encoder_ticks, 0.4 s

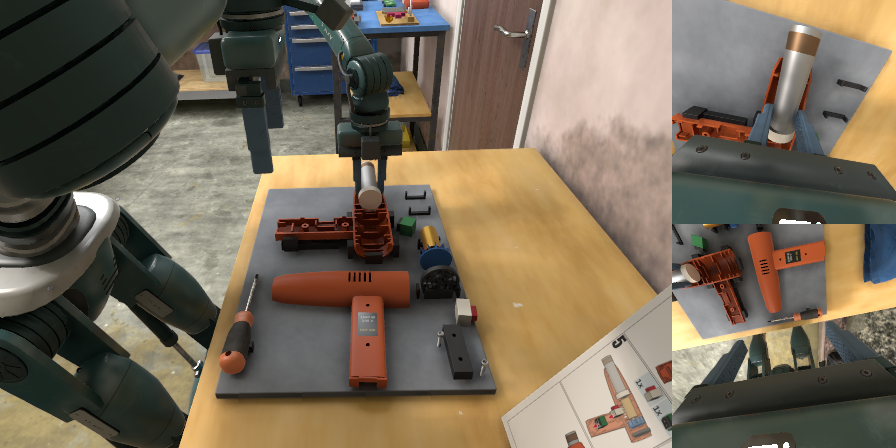R joints 106 37 -83 121 -70 97 -94, 337 -103 289, 0 0 -100, 0 -100 0, 110. L joints 103 29 -127 96 -80 59 149, 471 149 73, 0 0 -100, 100 -1 0, 31. Torso joints 402. Base. Camera 419 -579 497, -2 82 -57, 100 -1 -4
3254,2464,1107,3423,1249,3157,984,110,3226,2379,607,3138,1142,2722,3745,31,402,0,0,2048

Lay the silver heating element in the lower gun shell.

3254,2464,1107,3423,1249,3157,984,110,3221,2377,606,3135,1139,2719,3746,26,402,0,0,2048
